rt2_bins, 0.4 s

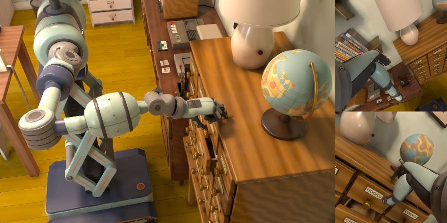R 508 -546 1197, 47 -2 -88, 88 -4 47, 43, tips 15 7 125, 15 86 125, 6 44 75, -10 40 67. L 378 -67 1436, 0 0 -100, -100 0 0, 96, tips 15 12 123, 21 -106 124, 4 -106 125, -13 -107 122. Camera 242 -1249 1994, 12 69 -71, 98 -20 -3

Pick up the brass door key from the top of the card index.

0 121 128 129 128 128 128 144 128 128 128 128 128 128 128 128 128 128 128 128 128 128 128 128 128 128 0 128 128 128 128 128 128 128 128 128 128 128 128
